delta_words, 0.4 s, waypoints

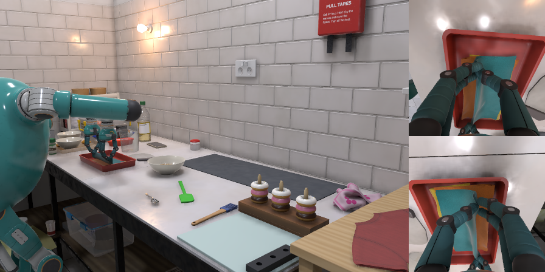R -479 425 1713, -1 100 1, -76 0 -65, 0, tips 0 -7 147, 12 9 147, -12 8 148. L -606 427 1871, -1 100 1, 76 0 65, 0, tips 0 6 145, 12 2 144, -12 -6 147. Base. Camera 1246, 0 19 98, 100 2 0

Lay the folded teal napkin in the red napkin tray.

R left 3 down 5 near 3 tipaway 0t500516492i500489495m500485493 L left 4 down 5 near 3 tipaway 0t500487494i500504499m500511495 B500500500
